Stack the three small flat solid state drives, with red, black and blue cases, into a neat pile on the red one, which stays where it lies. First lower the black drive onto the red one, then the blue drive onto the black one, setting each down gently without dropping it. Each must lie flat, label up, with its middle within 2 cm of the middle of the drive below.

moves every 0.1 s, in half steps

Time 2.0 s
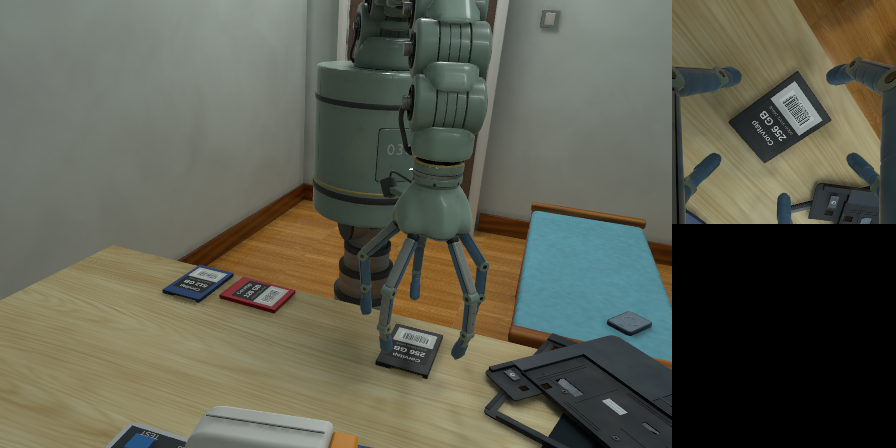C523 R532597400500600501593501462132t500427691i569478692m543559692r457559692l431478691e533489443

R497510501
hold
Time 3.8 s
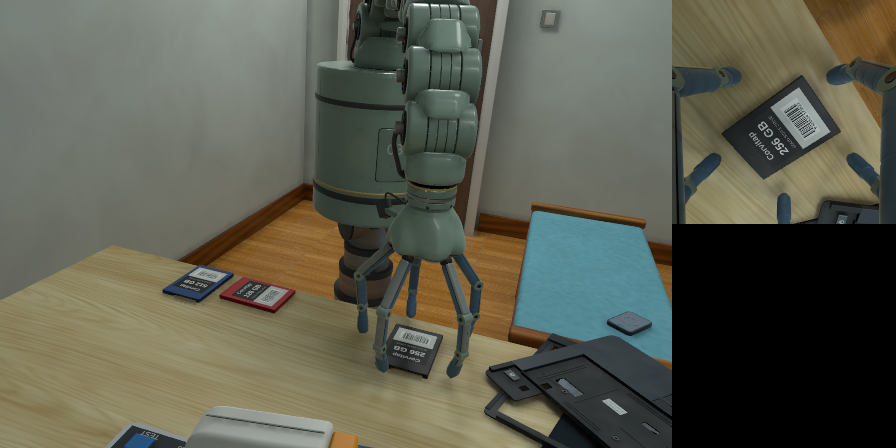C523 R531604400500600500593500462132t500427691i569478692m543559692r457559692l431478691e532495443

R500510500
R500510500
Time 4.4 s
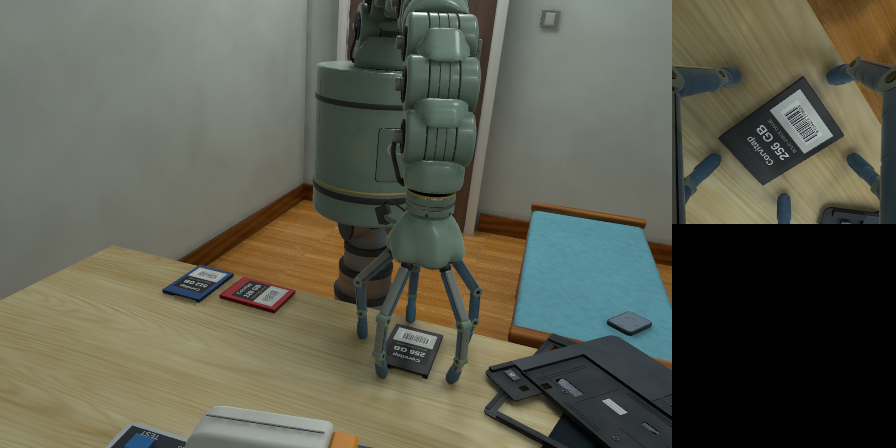C523 R531606400501600500593499462132t500427691i569478691m543559692r457559692l431478691e532497443

hold
hold
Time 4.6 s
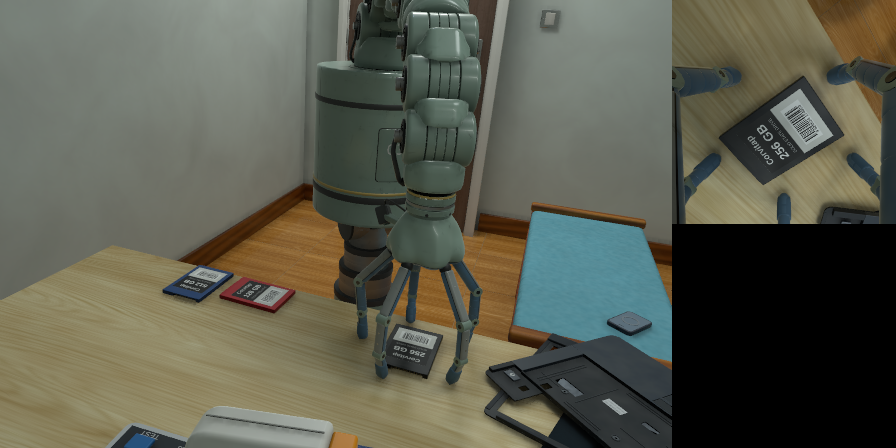C523 R531606400501600500593500462132t500427691i569478691m543559692r457559692l431478691e532497443

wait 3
R500504500
R499508502t500504500i498501500m499498500r501498500l504501500
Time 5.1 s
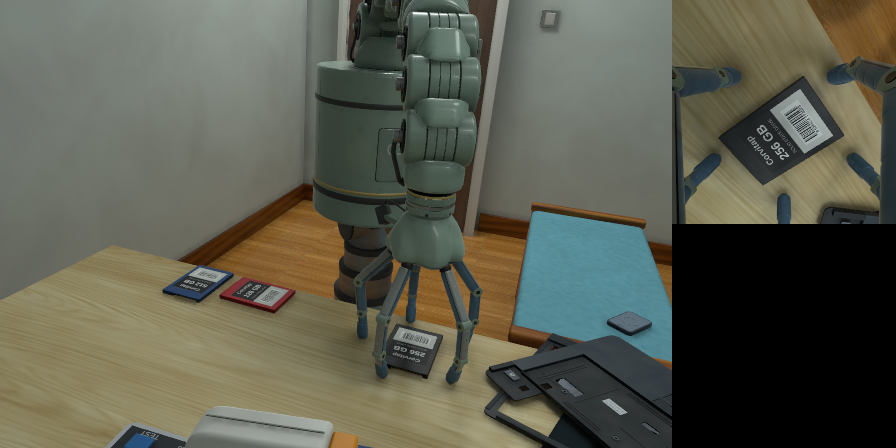C523 R531606400501600500593500462132t500427691i569477691m543559692r457559692l431478691e532497443

R499508502t500509500i492503500m495494500r505494500l509503500
Rt500512500i488504500m493491500r507490500l513504500
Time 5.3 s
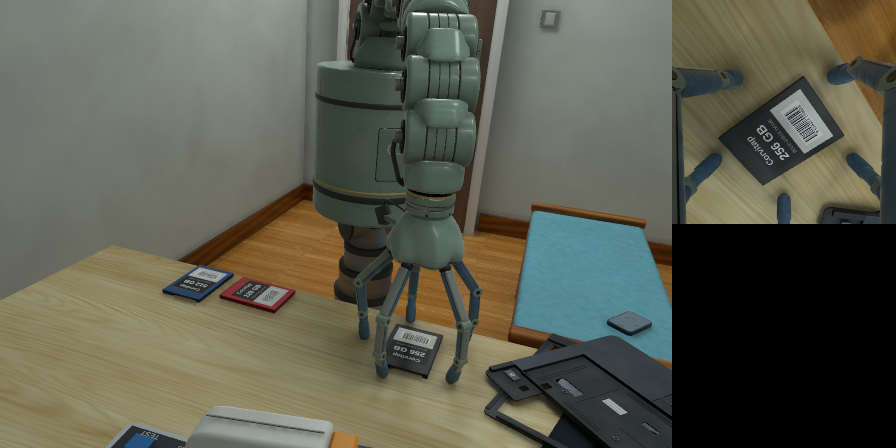C523 R531606400501600500593499462127t500432691i569478691m542557691r458558691l433478691e532497443

Ri487504500m493490500r507490500l513504501
Rt500505500i487504501m493490500r507490500l513504501
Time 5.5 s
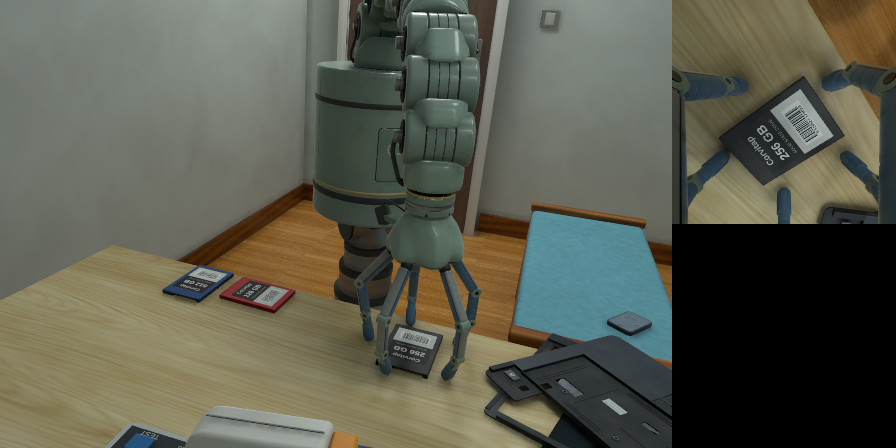C523 R531606400501600500593499462112t500439691i561480691m537551691r463551691l441481691e532497443

Rt500503500i488504500m493490500r507490500l512504500
Rt500504500i488504500m493490500r507490500l512504500
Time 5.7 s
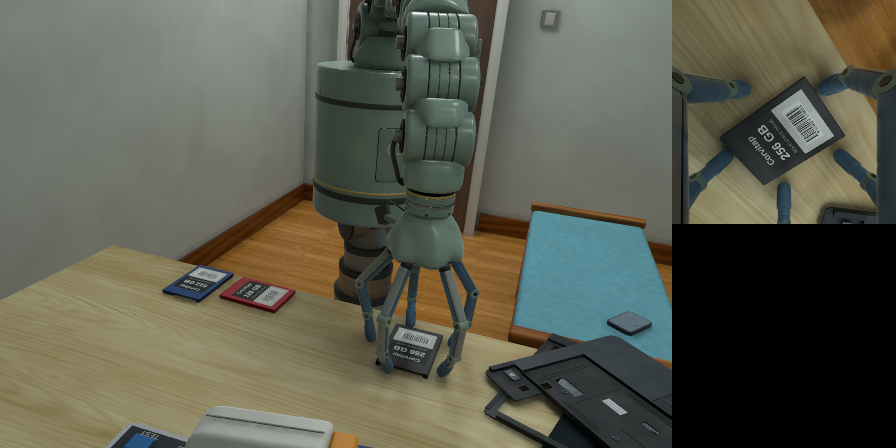C523 R531606400500600500593500462100t500441691i557482691m533545691r468544691l446482691e532497443

Rt500506500i496501500m493490500r507490500l504501500
Rt500509500i500500501m493490500r507490500l500500501
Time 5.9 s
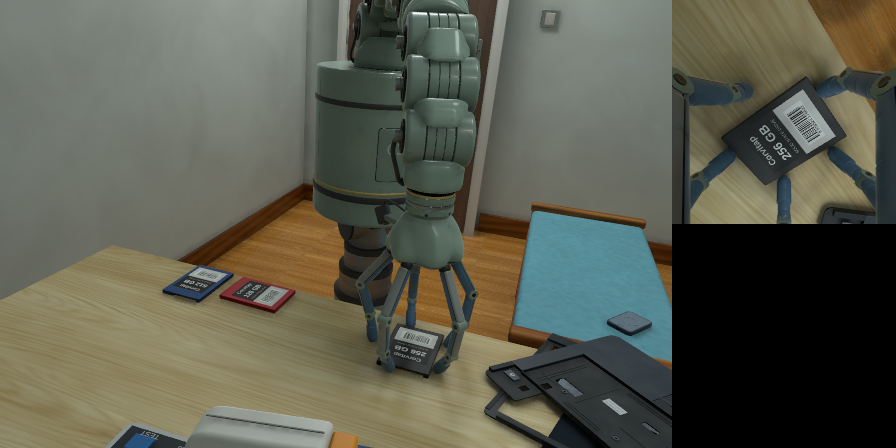C523 R531606400500600500593500462093t500443691i556482691m530542691r471540691l446483691e532497443

Rt500512500m493490500r507490500
Rt500512500m500501500r499501500
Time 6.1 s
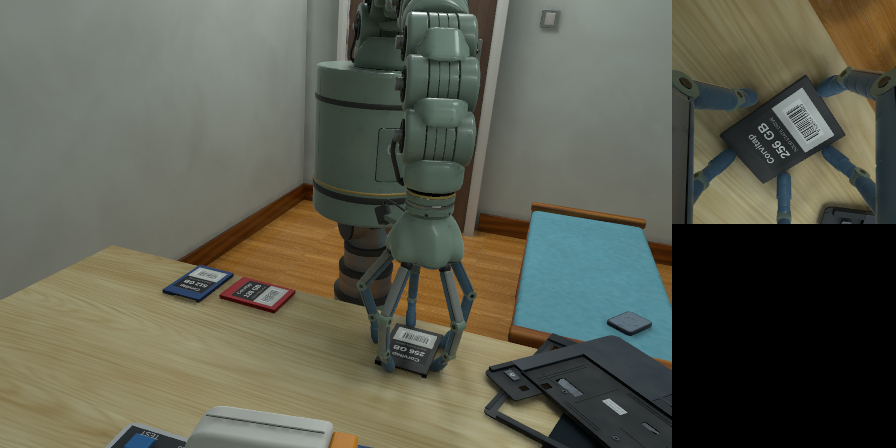C523 R531606400501600500593499462080t500450691i556482691m527537691r474536691l446483691e532497443

R501510503t500511500
Rt500501500i495502500m496495499r504495499l505502500
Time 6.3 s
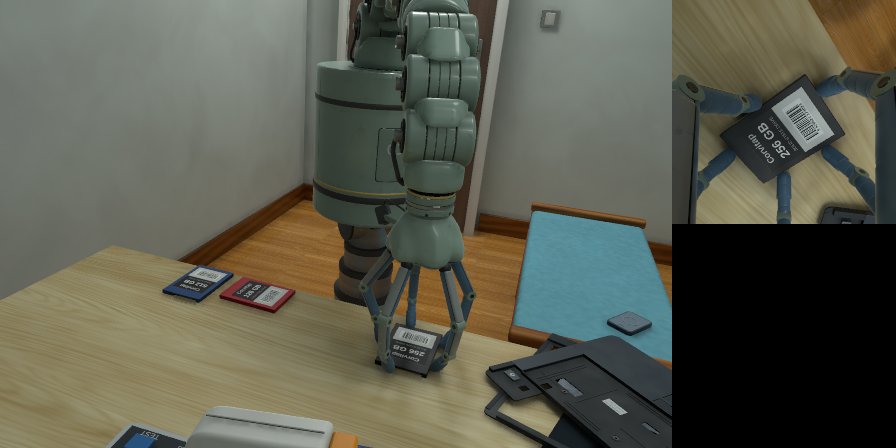C523 R531606400500600500593500462077t500457692i556482691m527537691r473537691l446483691e532497443

Rt500500499i493503500m492490498r509488498l507503499
Ri493503500r509489498l507503499
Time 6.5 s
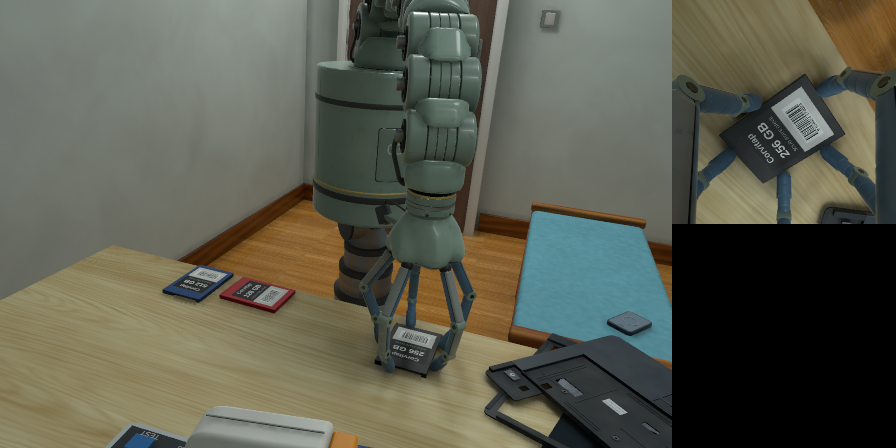C523 R531606400500600500593500462075t500455692i556482691m526535691r475535691l446483691e532497443

Ri493503500m496495499r505495499l507503500
Rt500504500m497497500r503496500
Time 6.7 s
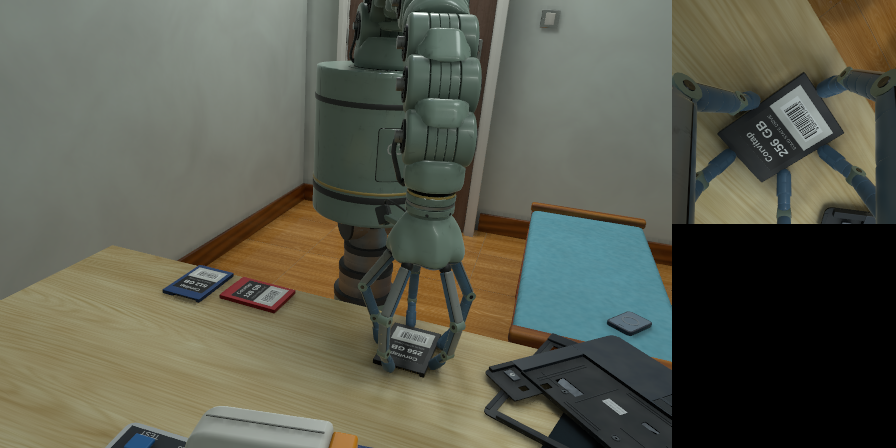C523 R531606400500600500593500462072t500453691i556482691m524533691r477532691l447483691e532497443

hold
hold
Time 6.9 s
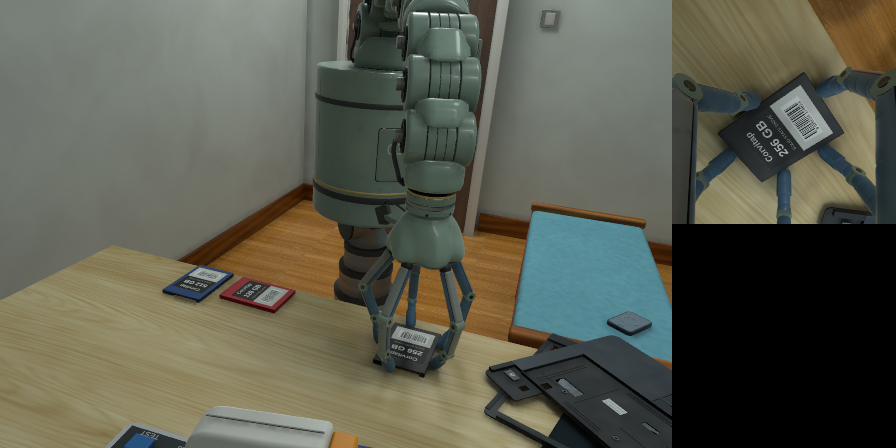C523 R531606400500600500593500462072t500454691i556482691m524533691r476532691l447483691e532497443

R502500501
R499488502
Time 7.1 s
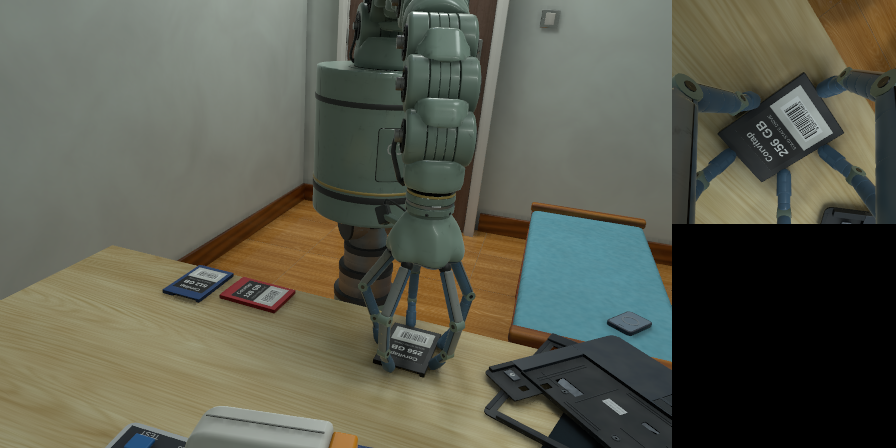C523 R531606400500600500593500462072t500454691i556482691m524533691r476532691l447483691e532496443

R495466504500504500500
R483446509500510500500
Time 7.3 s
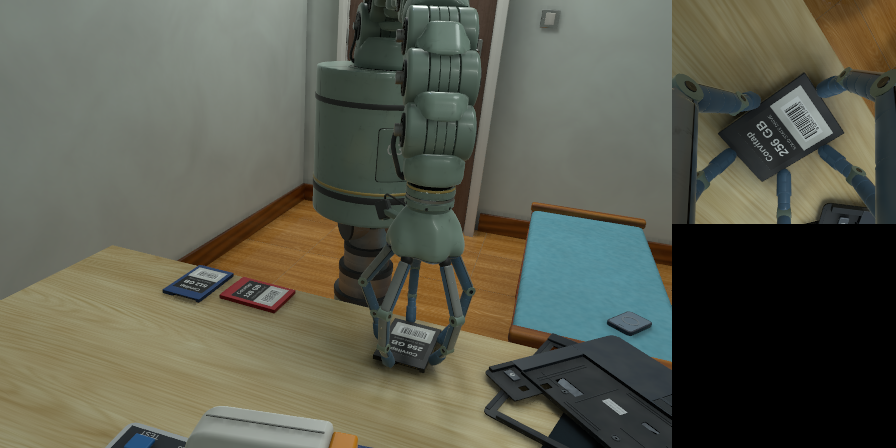C523 R530603401500600500592500461073t500454692i556482691m524534691r476533692l447483692e532493443

R464444519502528501500
R444452530502548501500
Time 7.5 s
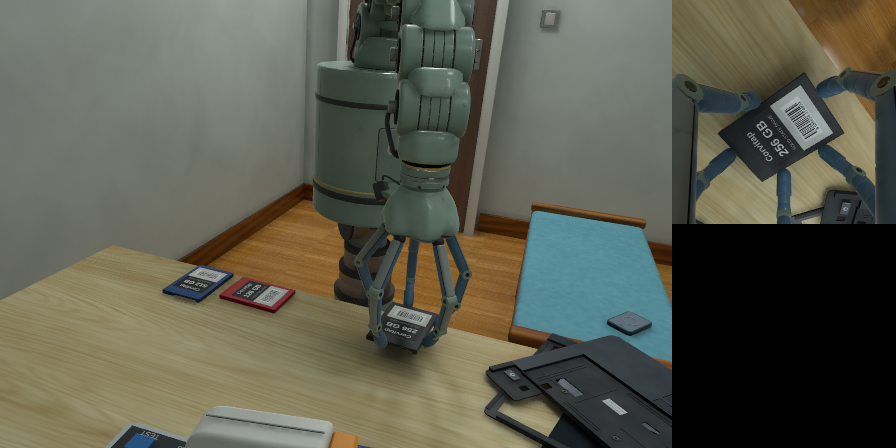C523 R528598402500600499590499457073t500454692i556482691m524534691r476533692l447483692e530486445

R432468537503558499500
R429480540503560499500
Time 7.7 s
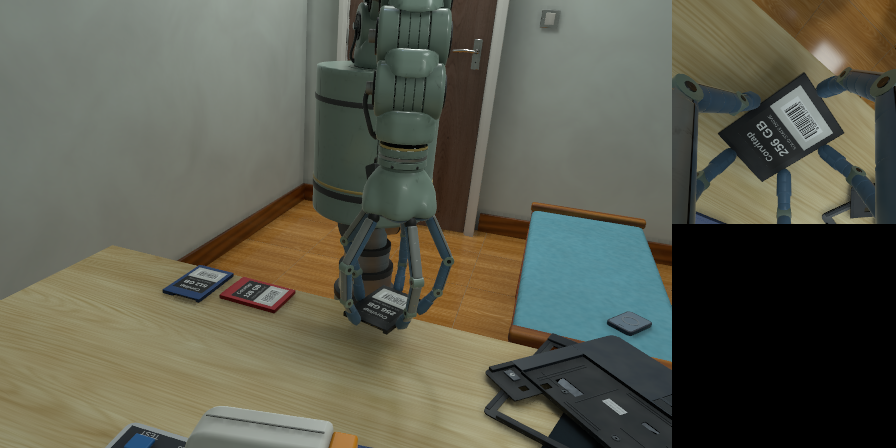C523 R522593405500600499580499440073t500454692i556482691m524534691r476533692l447483692e524481447

R424492539502560501500
R426496540502560501500
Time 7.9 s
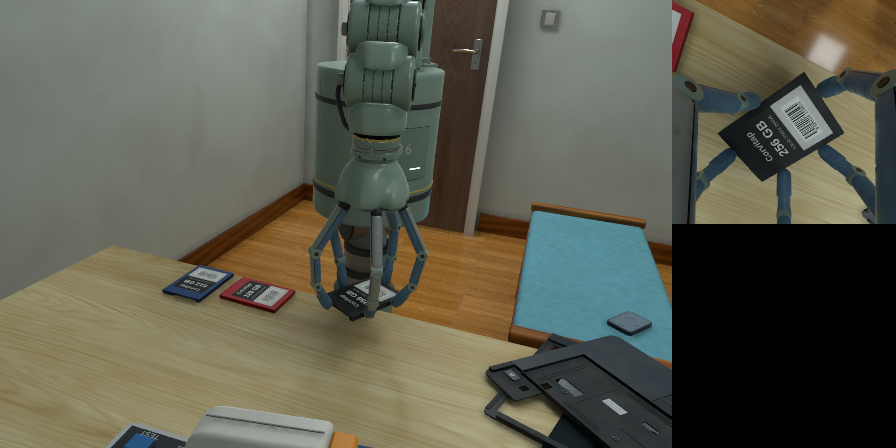C523 R512592411500600499560499420073t500454692i556482691m524534691r476533692l447483692e518478450

R426498540502560501500
R426500540502560501500
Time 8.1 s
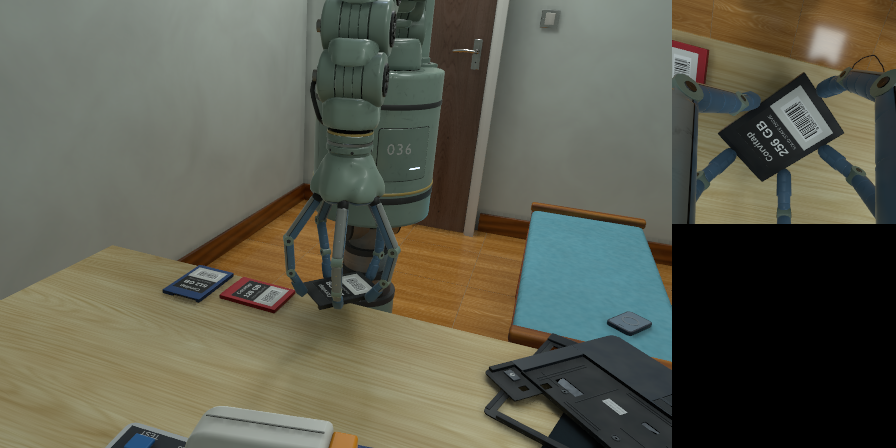C523 R504592415500600500541500409073t500454692i556482691m524534691r476533692l447483692e512477452

R426500540502558501500
R424500539500558500500
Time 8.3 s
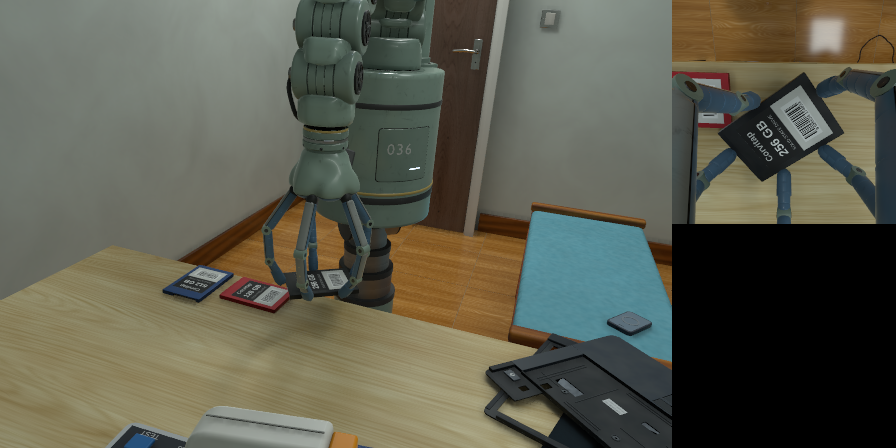C523 R498592418500600500525500403073t500454692i556482691m524534691r476533692l447483692e506476455

R424500539500560500500
R425500542502560501500
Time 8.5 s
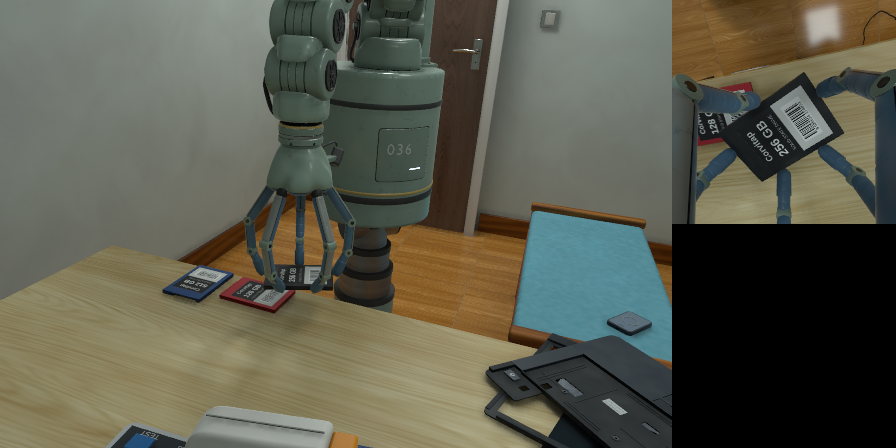C523 R488592423501600499498499400073t500454692i556482691m524534691r476533692l447483692e500475458

R426504540502556501500
R430508538502550501500
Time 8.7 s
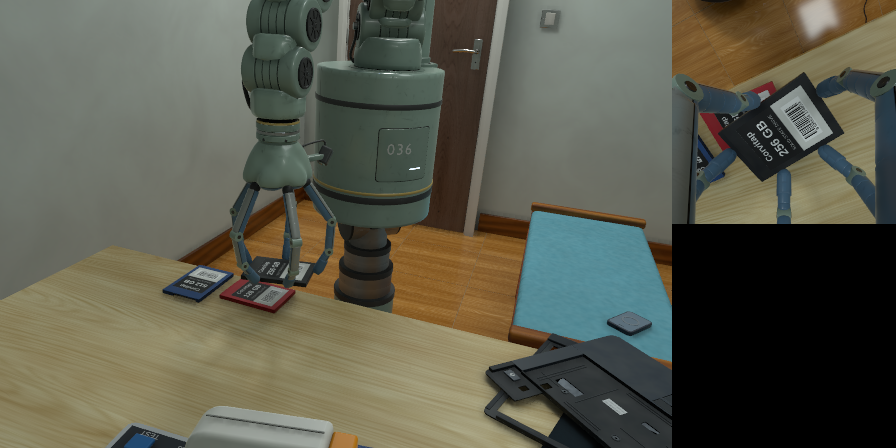C523 R480592428500600500476500403073t500454692i556482691m524533691r476533692l447483692e494476462

R446510529502532501500
R468512519502514501500
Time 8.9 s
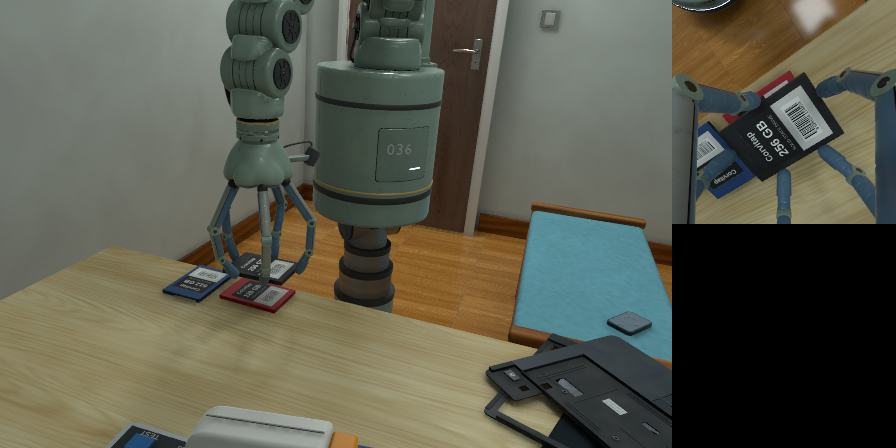C523 R473593431500600500463500407073t500454692i556482691m524533691r476533692l447483692e490477464

R485510510
hold
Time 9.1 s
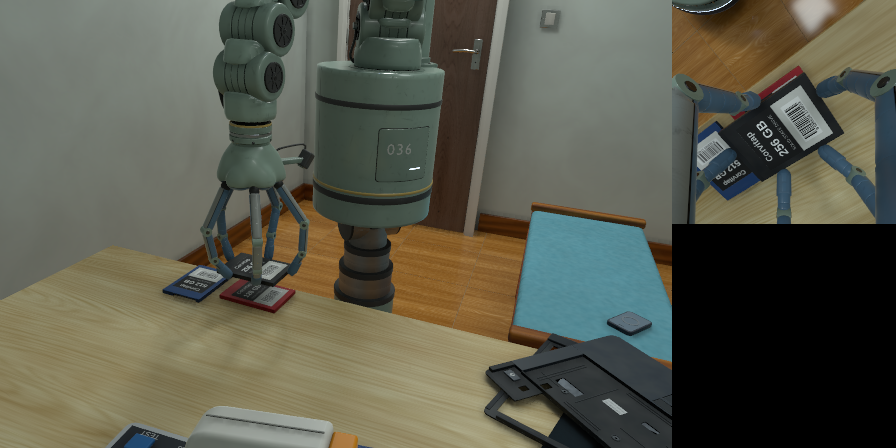C523 R471594432500600500462500408073t500454692i556482691m524533691r476533692l447483692e489478464

hold
Rt500505499i493501500r502495499l507501500
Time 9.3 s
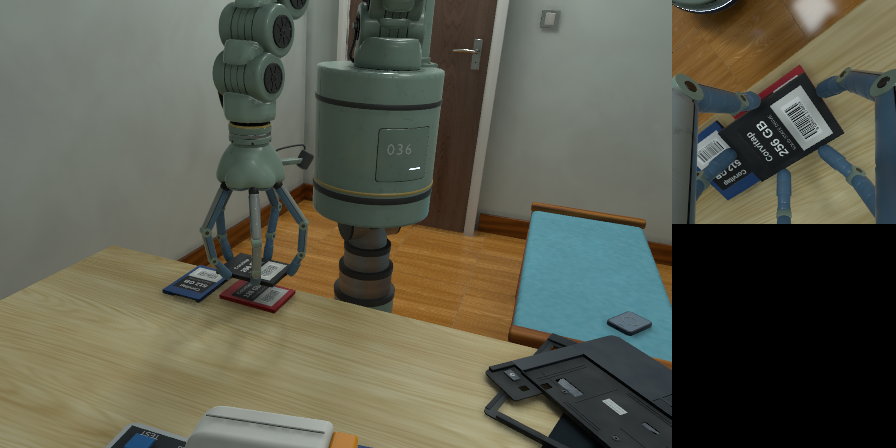C523 R471594432500600500462500408073t500454692i556482691m524533691r476533692l447483692e489478464

R500502500i493501500r502495499l507501500
R500512500i493501500m498496499r502495499l507501499
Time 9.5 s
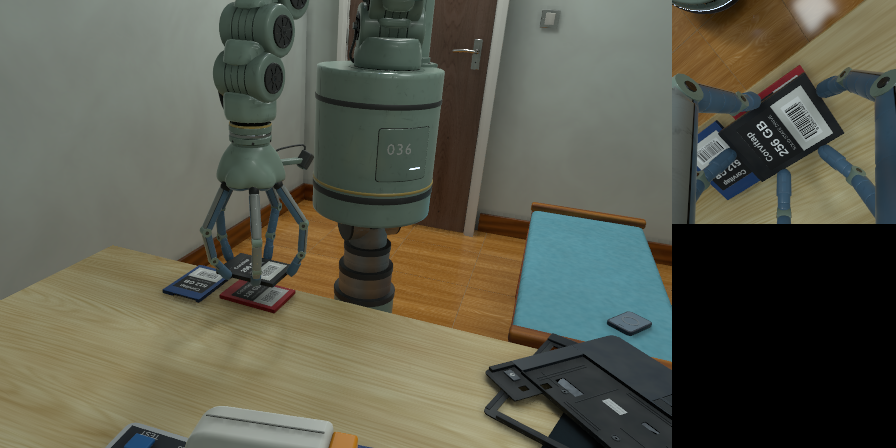C523 R471594432500600500462500408073t500454691i556482691m524534691r476533692l447483692e490478464

R500524500t500504499i493501500r502495499l507501499
R500536500i493501500r502495499l507501499
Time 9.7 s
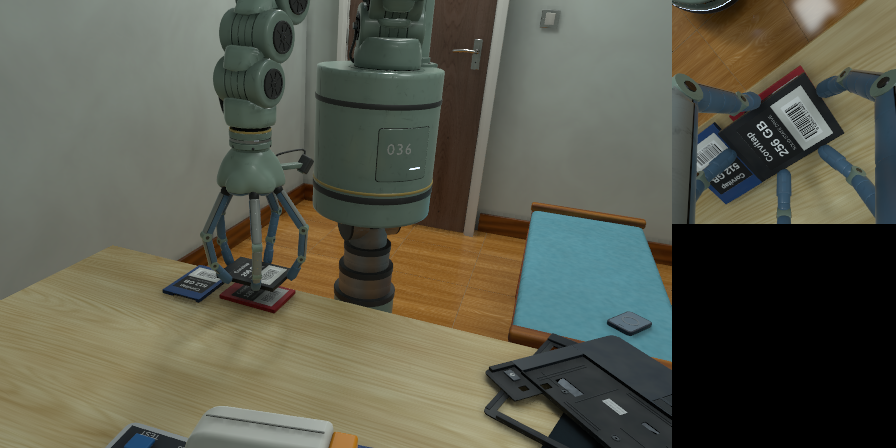C523 R471597432500600501462501407073t500454691i556482691m524534691r476533692l447483691e490480463

R500540500i493501500r502495499l507501500
R500532500i493501500m498496500r502495499l507501500
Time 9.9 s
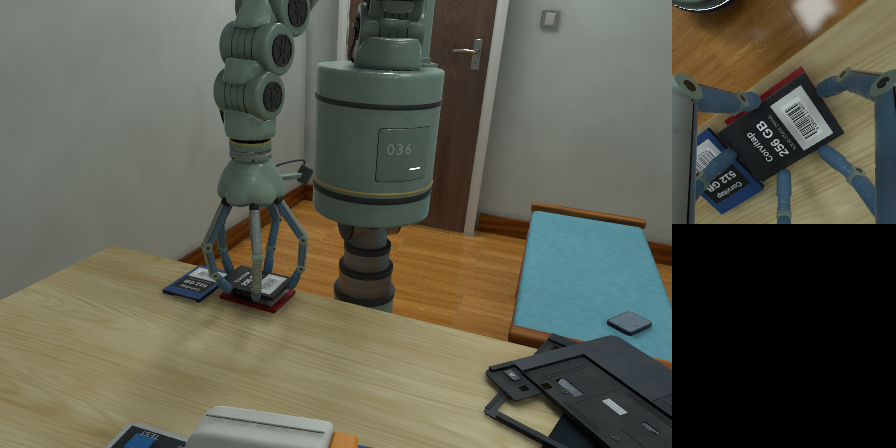C523 R471601432500600501462501408073t500454691i556482691m524534691r476533692l447483691e490484462

R500518500i493501500m498496500r502495499l507501500
R501508498i493501500r502495499l507501500
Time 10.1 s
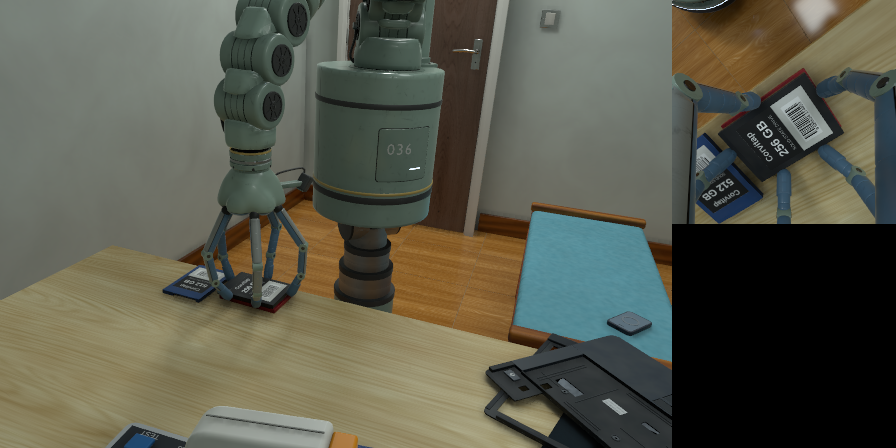C523 R472603432500600501462501408073t500454691i556482691m524534692r476533692l447483692e490486461

R501506498i492501500m498496499r502495499l507501499
Ri492501500m498496499r502495499l507501499
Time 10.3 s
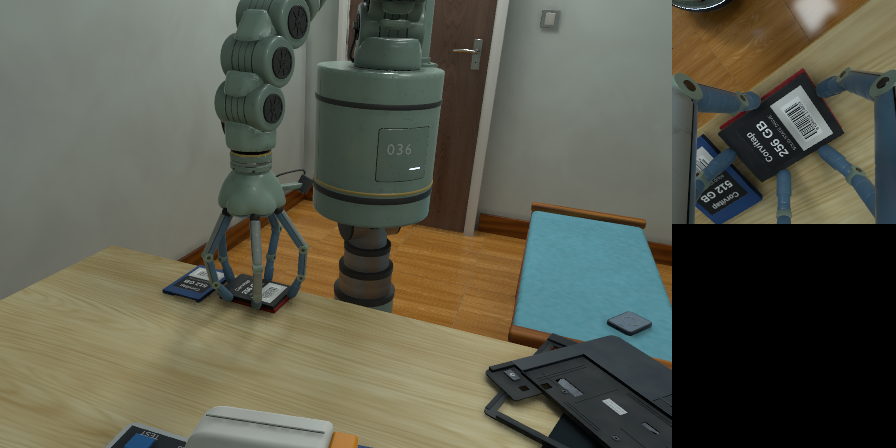C523 R472604432500600501462501408073t500454691i556482691m524534692r476533692l447483692e490486461

Ri493501499m498496499r502496499l507501499
Ri493501499m499496499r502496499l507501499
Ri493501500m499496499r502496499l507501500
Ri493501500m499496499r502496499l507501500
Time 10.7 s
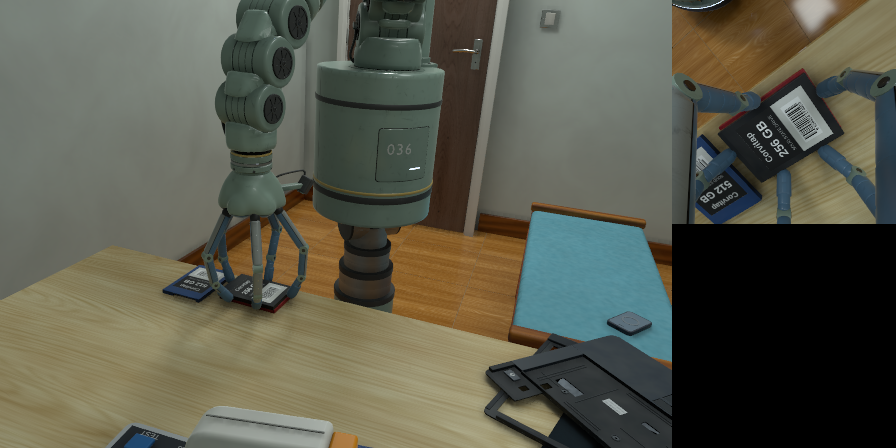C523 R472604432500600500462500408073t500454691i556482691m524533691r476533691l447483691e490486461

R503500502i493501500m499496500r502496499l507501500
R508500502t500504500i494500500m499497500r501497500l506501500
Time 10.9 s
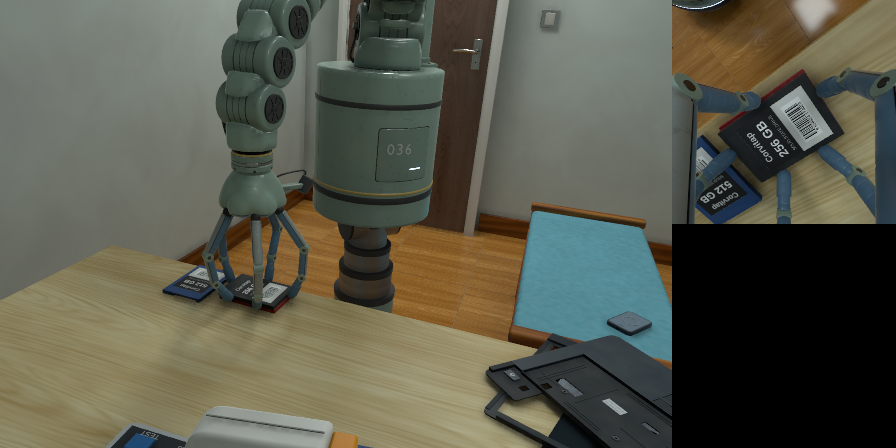C523 R472604432500600500462500407073t500454691i556482691m524534691r476533691l447483691e490486462

Rt500501500i498500500m500499500r501499500l502500500
Rt500499500i501500500m500500499r500501500l499500500
